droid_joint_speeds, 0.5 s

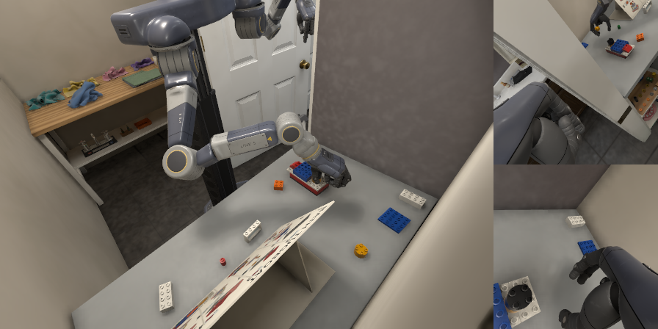R joints 53 51 -78 92 43 -64 16, 550 -185 96, 0 2 -100, 95 30 0, 45, tips 15 17 124, 23 77 125, 7 77 125, -10 40 66, -21 39 60. L joints 100 77 -43 123 116 -100 -10, 282 301 349, 1 0 -100, -77 64 0, 0, tips 21 -44 80, 17 -48 125, 6 -43 75, -10 -41 66, -23 -38 59. Torso joints 656. Base. Camera 649 -700 651, -45 58 -67, 85 51 -13

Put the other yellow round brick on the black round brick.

[-0.27, 0.14, 0.21, -0.61, -0.24, 0.09, 0.45, 0.52, 0.000, 0.000, 0.000, 0.000, 0.000, 0.000, 0.000, 0.000, 0.000, 0.000, 0.000, 0.000, 0.000, 0.000, 0.000, 0.00, 0.00, 0.00, 0.00, 0.00, 0.00, 0.00, 1.00, 0.000, 0.000, 0.000, 0.000, 0.000, 0.000, 0.000, 0.000, 0.000, 0.000, 0.000, 0.000, 0.000, 0.000, 0.000, -0.001, 0.000, 0.000, 0.000]
